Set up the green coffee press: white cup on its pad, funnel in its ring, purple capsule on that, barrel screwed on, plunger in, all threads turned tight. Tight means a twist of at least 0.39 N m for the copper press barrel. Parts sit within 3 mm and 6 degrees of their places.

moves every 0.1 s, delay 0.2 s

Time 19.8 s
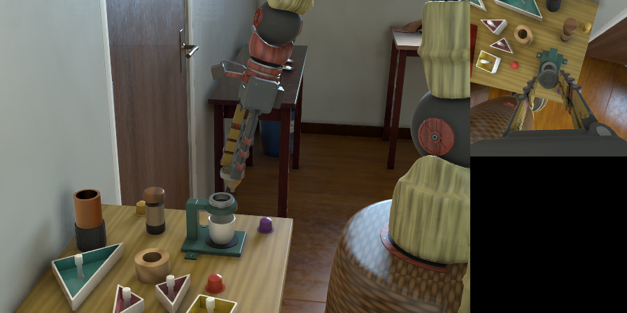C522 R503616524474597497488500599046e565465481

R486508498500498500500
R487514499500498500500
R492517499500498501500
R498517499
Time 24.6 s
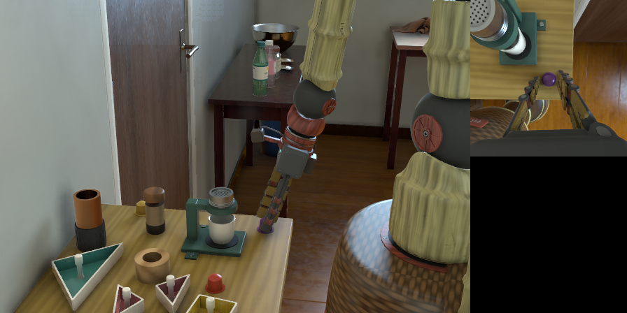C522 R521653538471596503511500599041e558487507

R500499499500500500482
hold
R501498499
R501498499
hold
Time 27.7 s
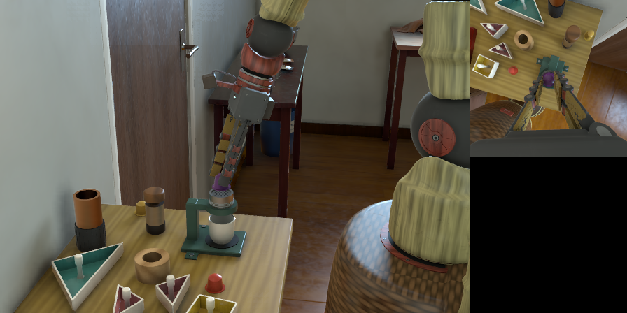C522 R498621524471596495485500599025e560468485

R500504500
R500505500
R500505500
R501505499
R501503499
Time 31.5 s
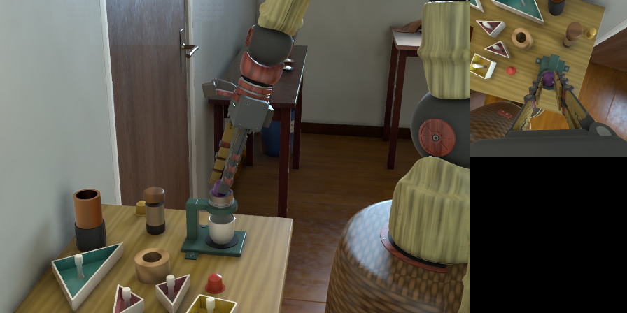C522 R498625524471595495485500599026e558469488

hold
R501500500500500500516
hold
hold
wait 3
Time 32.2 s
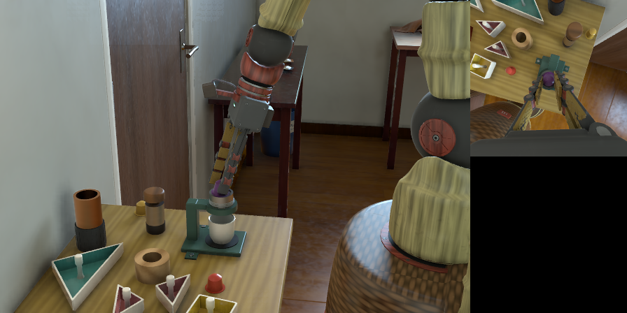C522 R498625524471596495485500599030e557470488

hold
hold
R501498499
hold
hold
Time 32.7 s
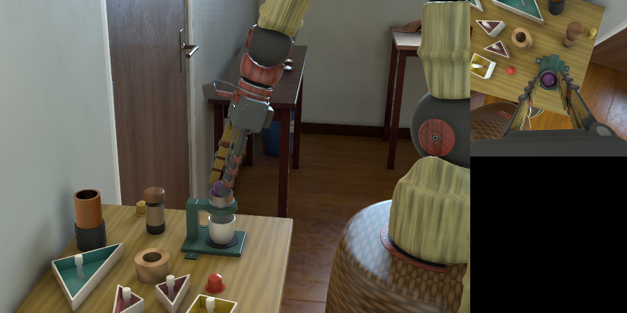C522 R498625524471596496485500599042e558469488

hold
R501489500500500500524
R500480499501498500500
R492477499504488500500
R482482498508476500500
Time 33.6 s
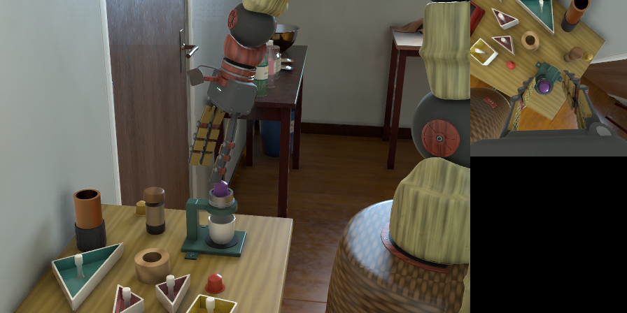C522 R487616524473596496443487581066e557468484

R472499498512462501500
R471499498512462501500
R470499498511462501500
R469499498511462501500
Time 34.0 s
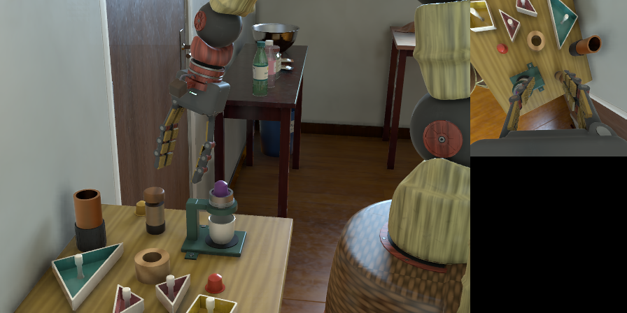C522 R474617523475597498409477533066e549471486

R470500499511463501500
R471501498511463500500
R471502498511462500500
R470502499511462500500
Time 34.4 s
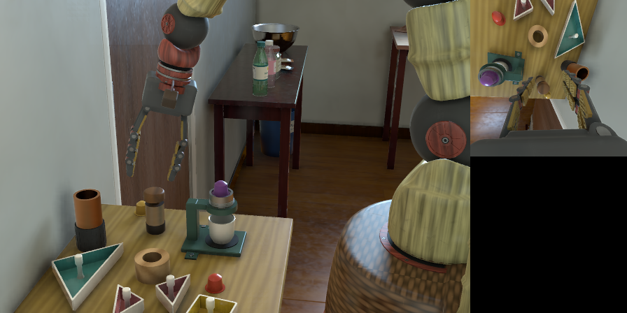C522 R460618522476597499406477475066e541474487

R470502499511462500500
R471503499510462500500
R472504498510463500500
R473504499510465500500
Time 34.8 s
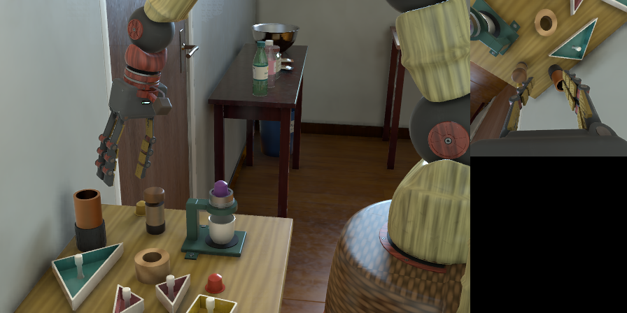C522 R447620522477597501436486425066e532479488

R476503499509470500500
R481502499507475500500
R487501499505482500500
R492500500503488500500
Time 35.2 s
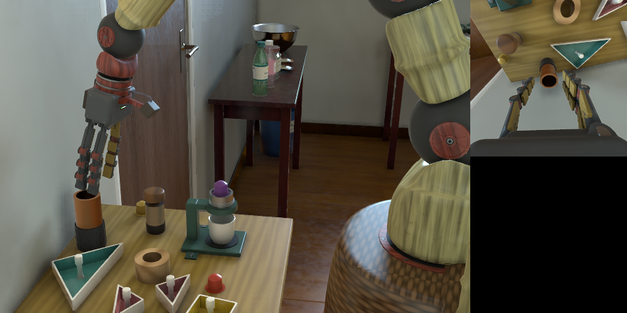C522 R436622522478597503477497403066e524484488

hold
R500498501500499501500
R501498500500500501500
hold
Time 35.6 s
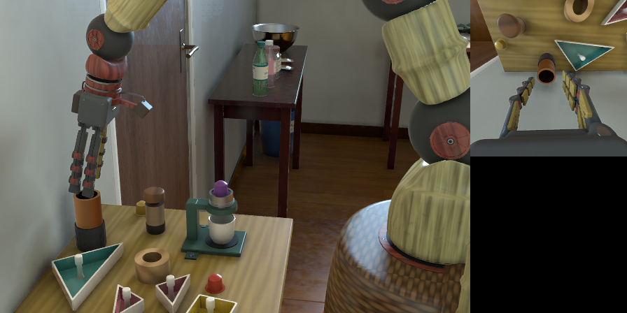C522 R433622521478597503488500401066e522485488

hold
R502499501
hold
hold
hold
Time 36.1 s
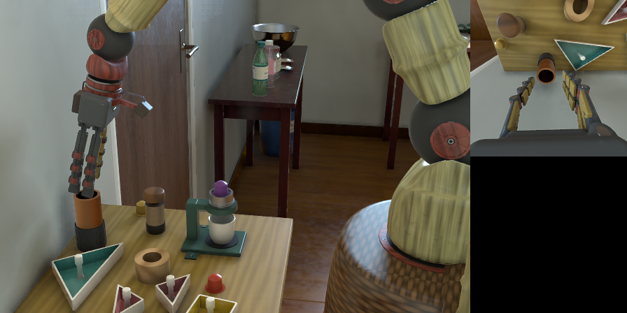C522 R433622521477597503488500401066e523485488

hold
hold
R502498501
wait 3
R500507502
R499516503
R498523504
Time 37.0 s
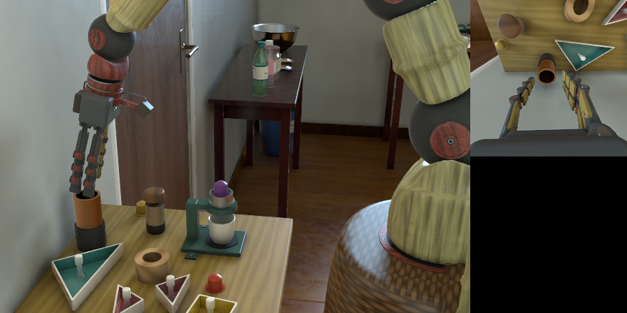C522 R433622522477597503488500401066e522485489

R498524505
R499520504
R499515502
R499511500
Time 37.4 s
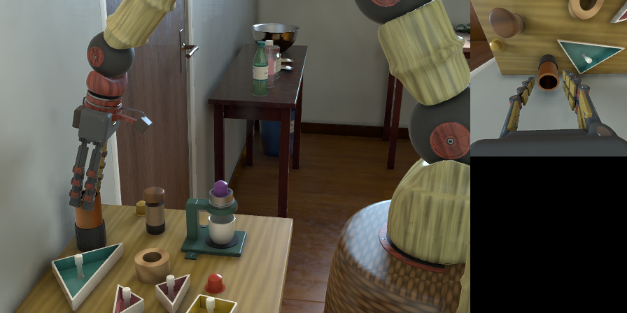C522 R432633523478597503488500401066e516491492

R500509500
R500504500
hold
hold
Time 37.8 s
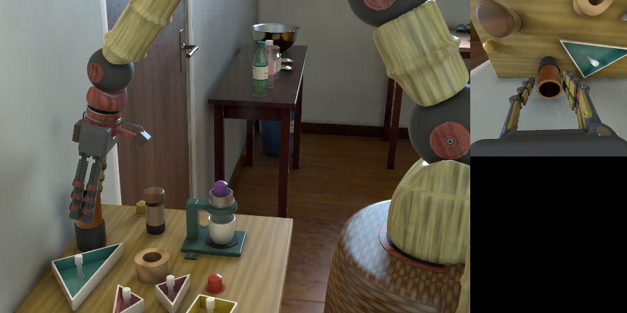C522 R431638524477597503488500401066e514493493

hold
hold
R501499501500500500475
hold
R501498500
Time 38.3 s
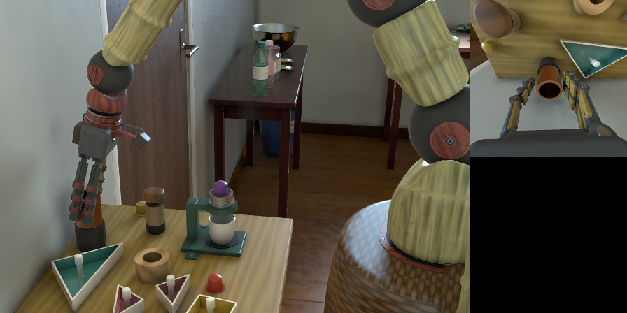C522 R431638524477597503488500401066e514493493

hold
hold
hold
hold
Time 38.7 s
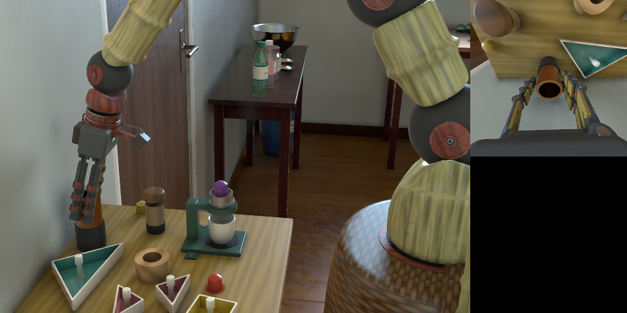C522 R431638523477597503488500401052e514493493

hold
hold
hold
hold
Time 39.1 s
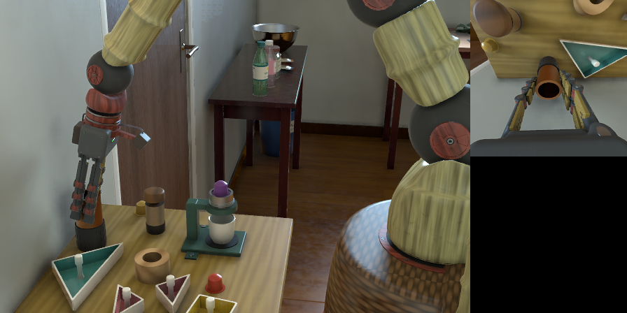C522 R431638523477597503488500401051e514493493

hold
R503489500
R505478500
R508465500500498500500
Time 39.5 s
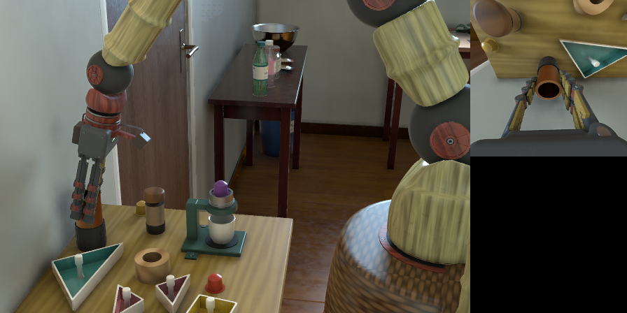C522 R432637523478597503488500401051e515493492

R514459499500495499500
R523458499501485498500
R531461500502475496500
R537465501502469496500
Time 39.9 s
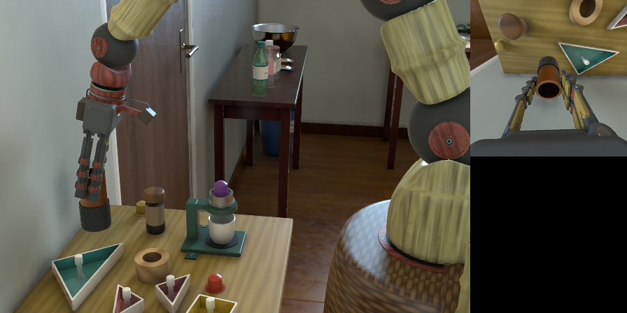C522 R436624523478598502494500400050e521486490

R540469501501466496500
R542473500500465497500
R544475500499465497500
R547477500499465498500
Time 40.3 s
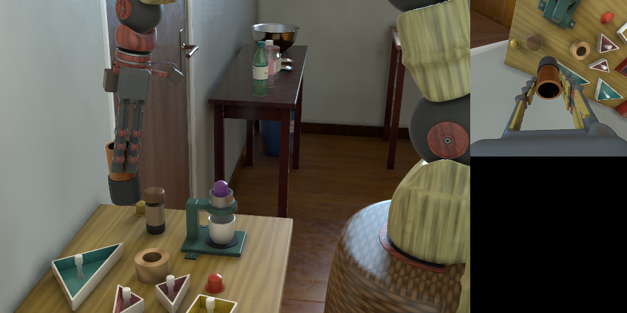C522 R451610523484599495539502408050e535477487

R548478500499465499500
R548480499498466500500
R547482499497467501500
R541487500497471501500
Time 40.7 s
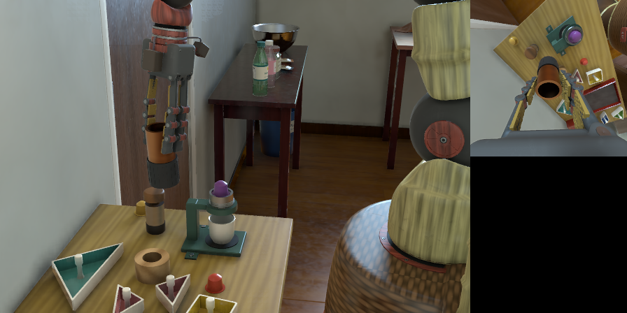C522 R473600522491598485583500444050e551470484

R534491500497477501500
R522498500498485501500e504497503
R512504500499492501500e498499505
R506504500e496501505
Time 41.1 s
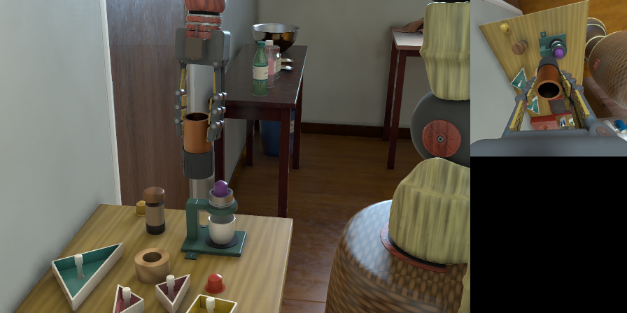C522 R487597522494598479596500474050e557468483

Re497502503
hold
hold
hold
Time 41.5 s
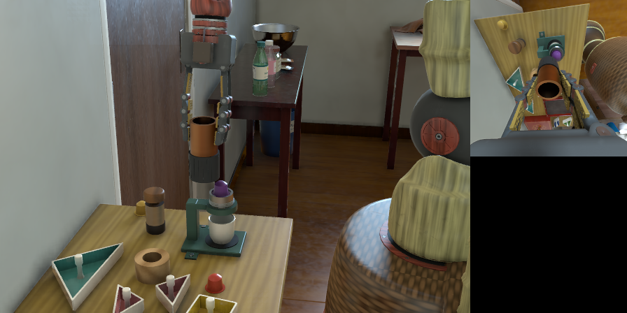C522 R489599522495597478598500478050e558468483

hold
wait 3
R501498499
hold
hold
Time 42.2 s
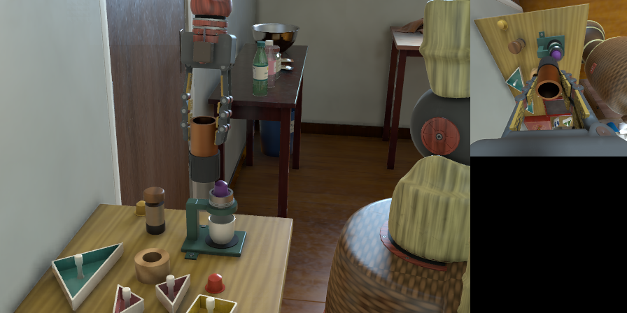C522 R489599522495597478597500478050e558468483

hold
R509499502500501500500
R517501505500503500500
R519505506500504500500
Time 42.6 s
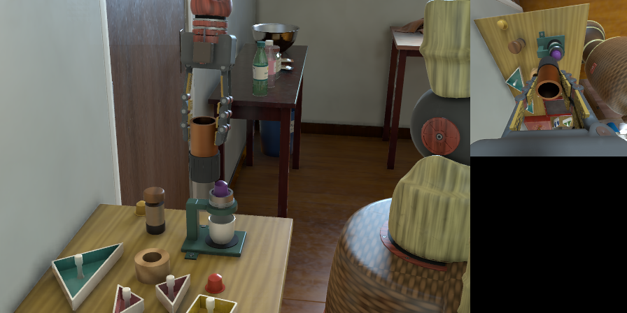C522 R490599522495597478597500477050e558468483

R517509505500503499500
R510514503500502499500
R503515501
R500513500
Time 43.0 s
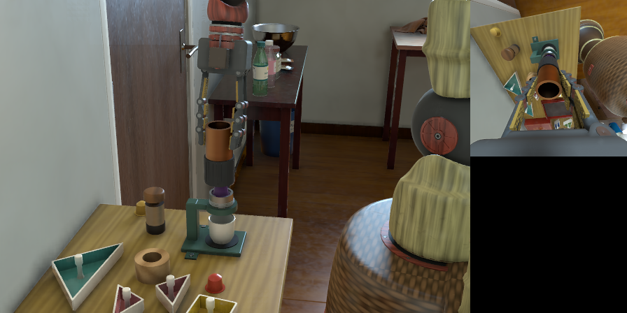C522 R496604524494597478596500473050e559468485

R501510499
R502509499
R502508499
R502512499
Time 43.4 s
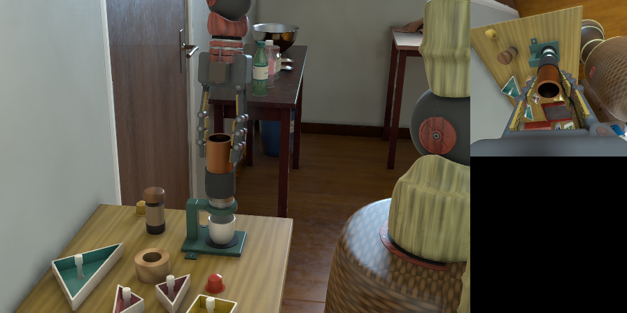C522 R496608524494597478596500472051e557469487

R502515499
R502516499
hold
hold
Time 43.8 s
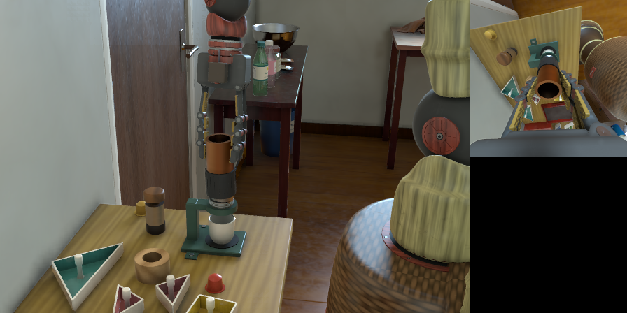C522 R496609524496598479596498472051e555470488

hold
R502507498
R503501498
R503496498
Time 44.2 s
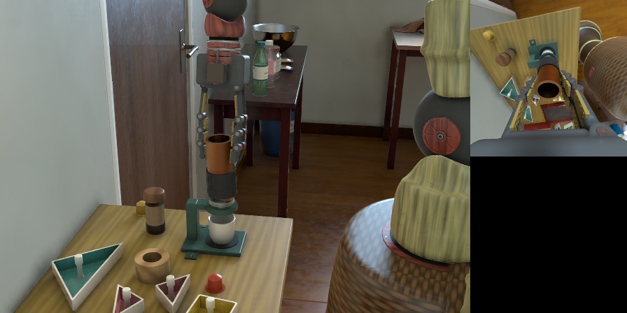C522 R496609525497598478596497472051e555470488

R503493498
R503493499
R502494499
hold
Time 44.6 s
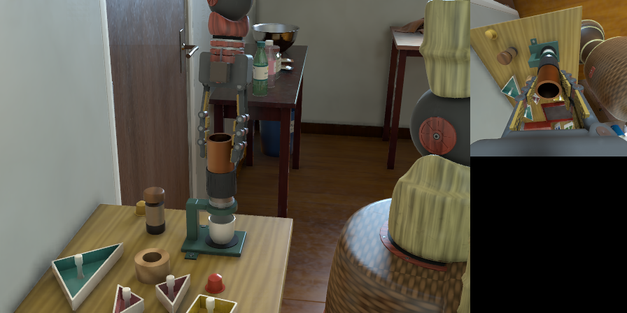C522 R496608524494597478596500473051e557469487

hold
hold
R502498500500500502500
R502500501500500503500
R502502500
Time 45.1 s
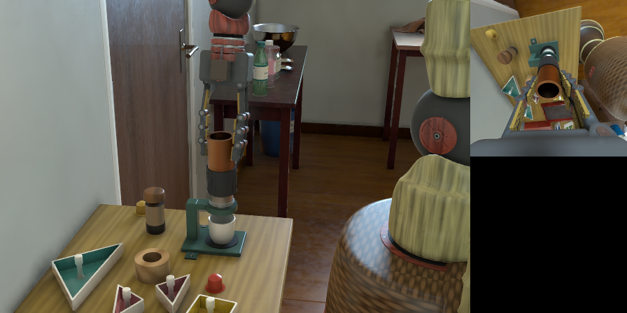C522 R496607524494597478596500473051e558469486

R501503500
R501504500
R501504500
hold
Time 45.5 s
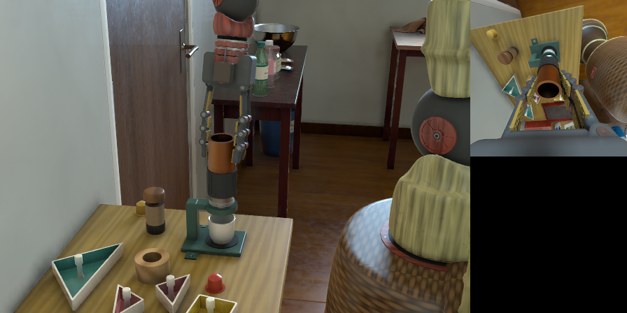C522 R497609524492597478596502473051e558469487

hold
hold
R501498499
hold
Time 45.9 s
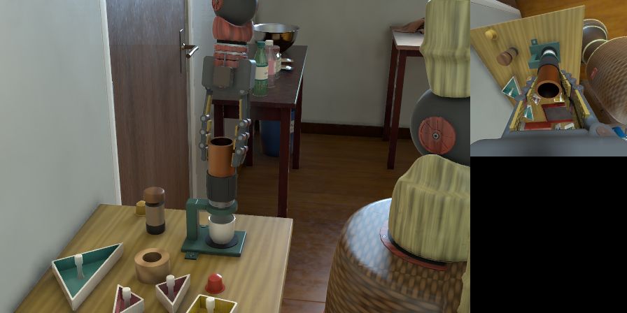C522 R497610525492597478596502472051e557469487

R501501499
R501503499
R501504500
R500503500
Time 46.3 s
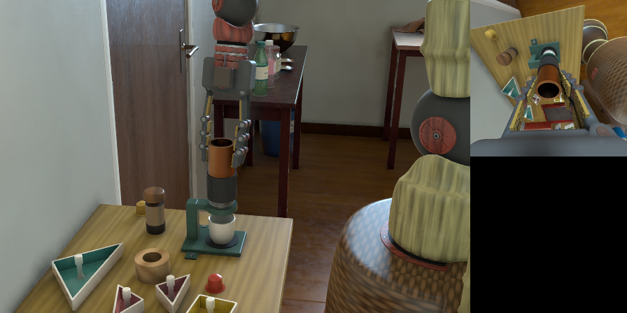C522 R497611524492597478596502473051e557470487

hold
hold
R502502499501508501500
R501502499500516501500
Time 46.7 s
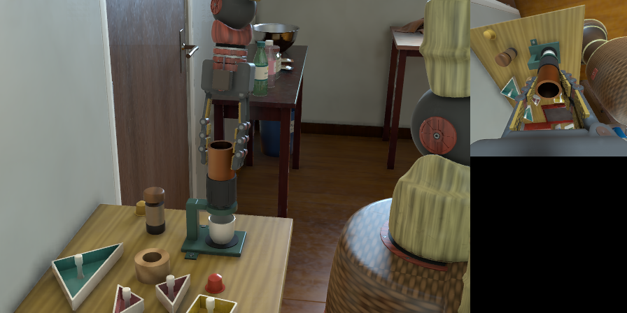C522 R496612524492597478596501473051e556470488

R501502499500525501500
R501502499501533501500
R501502499501536501500
R501501500500536501500
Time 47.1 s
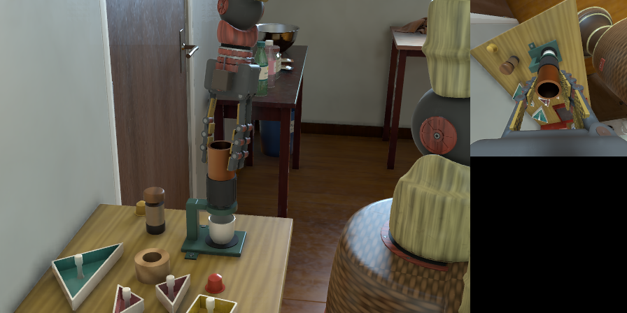C522 R497612524485597482581501441050e559469486

R501501500501537501500
R500501500501537501500
R500501500501536501500
R500501500501536501500
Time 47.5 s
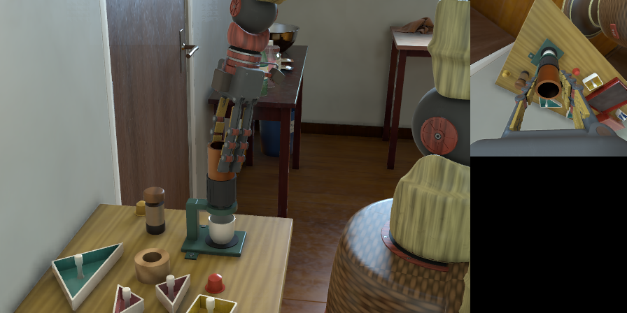C522 R497612524479597493539502408050e563467481

R500501500501537501500
R500501500501536501500
R500501500500535501500
R500501500500534501500
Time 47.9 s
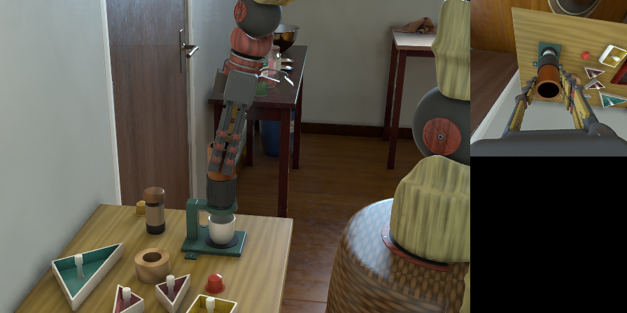C522 R497612524478597505487502401050e565466477

R501501500501533500500
R501501500500533500500
R501501500500534500500
R501501500500535500500
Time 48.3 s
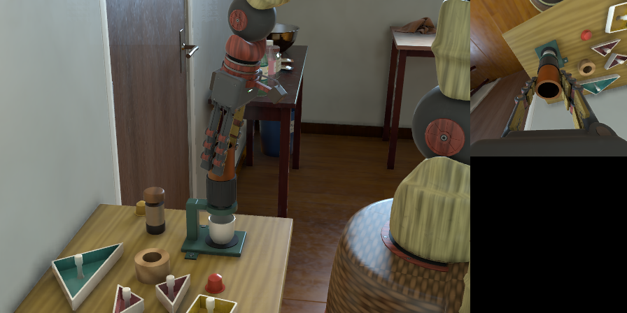C522 R496612524483597515441502419050e565465475

R501501500500536500500
R501501500500536500500
R501501500500536500500
R501501500500537500500
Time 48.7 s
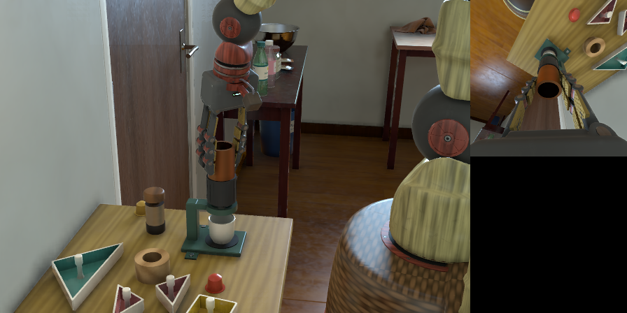C522 R496612524493597522408502460050e562466475

R501501500500532500500
R501501500500524500500
R502500500500515500500
R502500500500507500500
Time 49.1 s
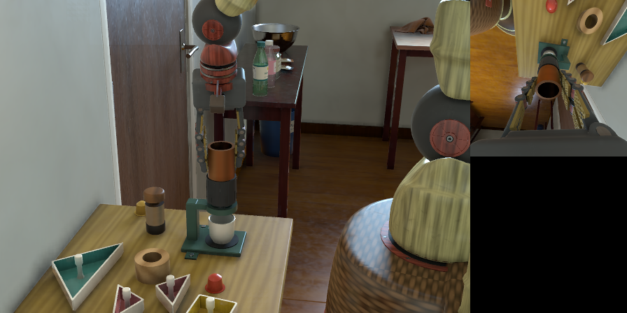C522 R496612524503597523400503505050e558468476

hold
hold
R502501500500500500514
hold
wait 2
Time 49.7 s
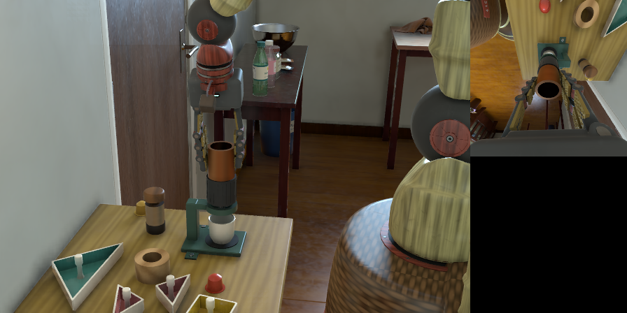C522 R496612524505597523401503510050e557468476

hold
hold
hold
hold
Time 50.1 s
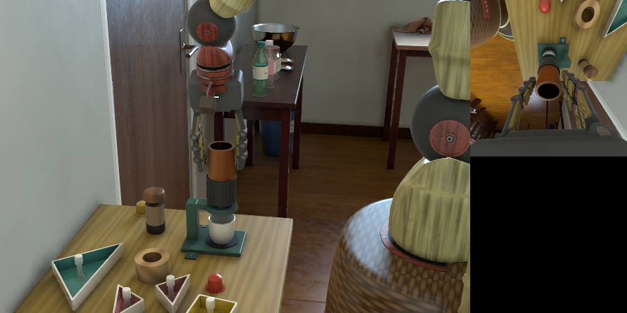C522 R496613524505597523401503510065e557468476

R501499500500498500500
R501499500499488498500
R501498500498476495500
R501498501496465493500
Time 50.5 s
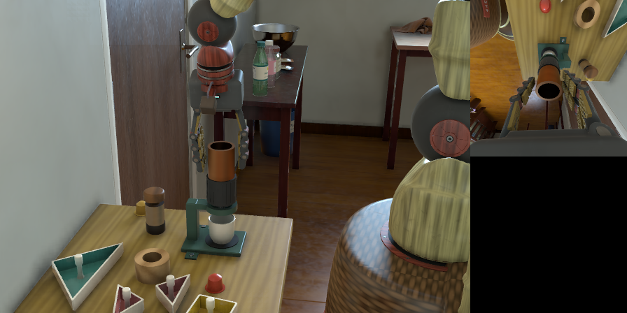C522 R496613524505597523400503509065e557468476

R501499501495457492500
R501499501495453491500
R501498501495452492500
R502498501495452493500
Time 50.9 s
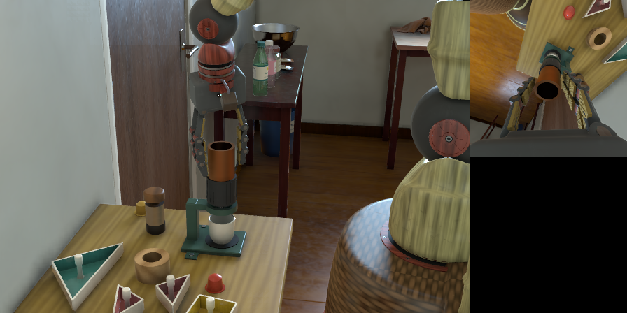C522 R496613524504598519412512453065e557468477

R502498500496452493500
R501498500496451494500
R501498500496451494500
R501499501496452495500
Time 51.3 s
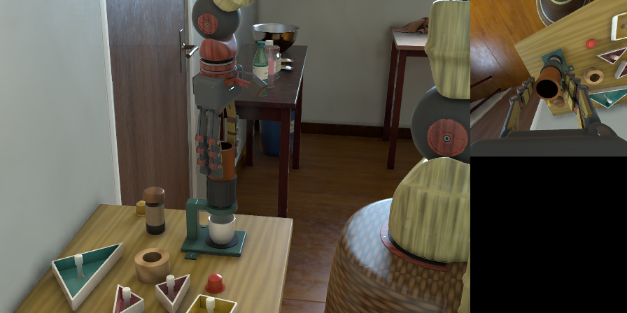C522 R496613524503599514458514410065e557467478

R501499501496452496500
R501498501496451496500
R501498500496451497500
R500499500497451498500
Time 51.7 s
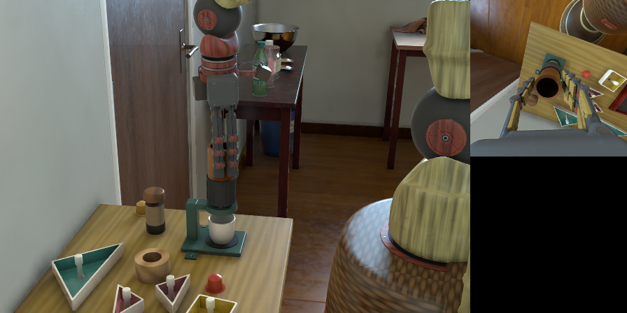C522 R496613524502600509538507408065e557467480

R501499500497451498500
R501498500497451498500
R501498500497454499500
R501499500497461500500
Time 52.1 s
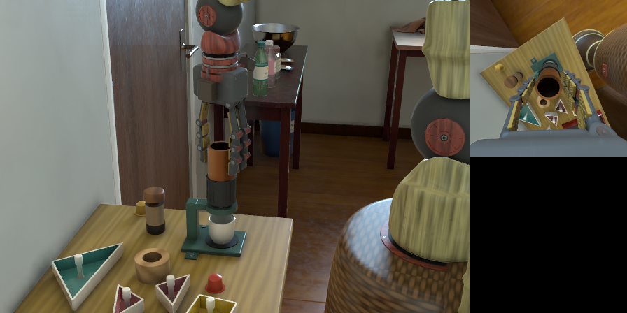C522 R496613524501600504590501457065e556468481

R501499500498471500500
R501499500499485500500
hold
hold
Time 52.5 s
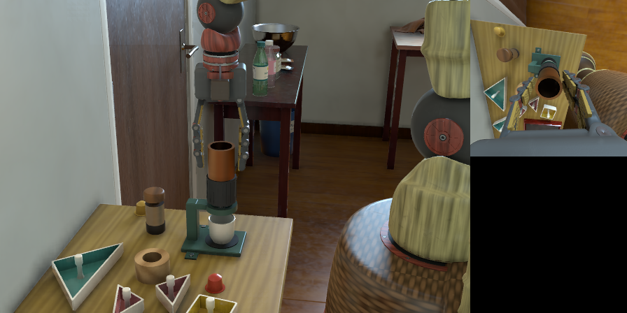C522 R496613524500600500600500507065e556468482

R501498500500500501476
hold
hold
hold
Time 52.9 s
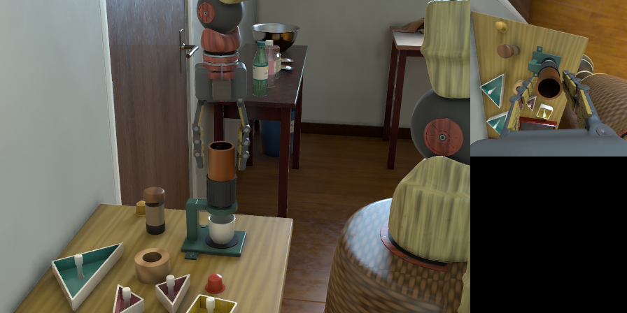C522 R496613524500600500600500508065e556468482

hold
hold
hold
hold
